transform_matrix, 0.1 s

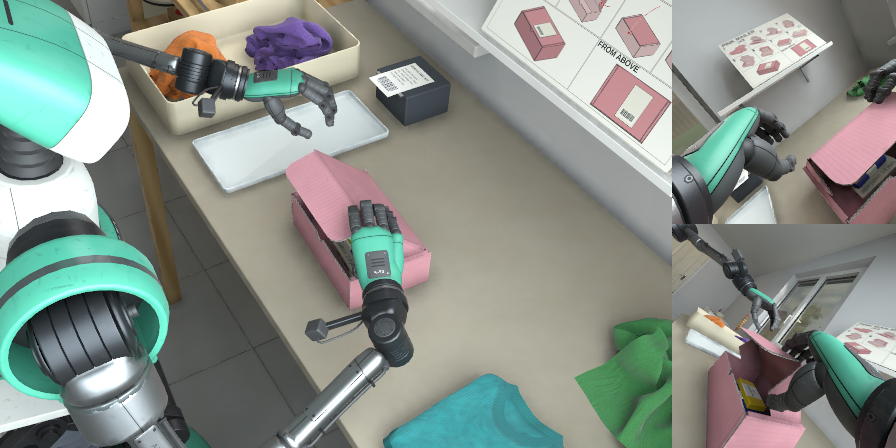R 492 -32 919, 30 77 -56, 14 54 83, 73, tips 15 4 124, 22 94 125, 4 91 125, -12 87 122, -28 90 109. L 511 186 984, 50 -32 -80, -77 27 -58, 30, tips 16 -27 123, 21 -72 125, 4 -73 125, -13 -75 121, -27 -77 109. Base. Camera 57 -855 1871, 31 64 -70, 91 -42 1
right matrix: -0.944 0.136 0.300 0.492 0.324 0.543 0.775 -0.032 -0.058 0.829 -0.556 0.919; gripper: 0.073; thumb: 0.015 0.004 0.124; index: 0.022 0.094 0.125; middle: 0.004 0.091 0.125; ring: -0.012 0.087 0.122; little: -0.028 0.090 0.109
left matrix: -0.404 -0.765 0.501 0.511 -0.908 0.271 -0.318 0.186 0.108 -0.584 -0.805 0.984; gripper: 0.030; thumb: 0.016 -0.027 0.123; index: 0.021 -0.072 0.125; middle: 0.004 -0.073 0.125; ring: -0.013 -0.075 0.121; little: -0.027 -0.077 0.109
base: 0.000 0.000 0.000

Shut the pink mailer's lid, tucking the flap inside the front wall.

right matrix: -0.928 0.296 0.225 0.483 0.357 0.543 0.760 -0.041 0.103 0.786 -0.610 0.897; gripper: 0.080; thumb: 0.015 -0.003 0.124; index: 0.020 0.097 0.125; middle: 0.004 0.097 0.125; ring: -0.012 0.097 0.122; little: -0.028 0.097 0.106
left matrix: -0.292 -0.825 0.483 0.510 -0.951 0.197 -0.238 0.177 0.101 -0.529 -0.842 1.017; gripper: 0.039; thumb: 0.015 -0.020 0.124; index: 0.021 -0.074 0.126; middle: 0.004 -0.074 0.125
